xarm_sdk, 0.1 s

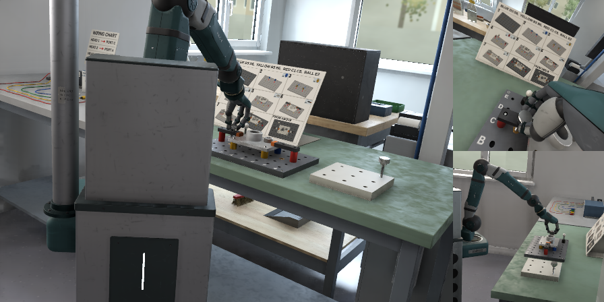R 501 -228 934, 24 18 -95, 61 -79 0, 20, tips 11 29 124, 23 63 125, 4 64 125. Base. Camera -976 -55 1272, 96 -10 -28, -8 -99 9
arm.set_servo_cartesian([500.7, -227.7, 934.2, 180.0, -17.5, 37.5])
arm.set_gripper_position(177)
arm.move_thumb(11.0, 28.7, 123.8)
arm.move_index(23.1, 63.5, 125.1)
arm.move_middle(3.6, 63.9, 124.9)
base.move(0.0, 0.0, 0.0)

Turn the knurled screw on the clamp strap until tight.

arm.set_servo_cartesian([498.5, -230.8, 935.6, 180.0, -17.8, 37.1])
arm.set_gripper_position(47)
arm.move_thumb(19.2, 46.6, 117.8)
arm.move_index(21.2, 52.0, 120.7)
arm.move_middle(4.0, 57.1, 122.4)
base.move(0.1, 0.0, 0.0)
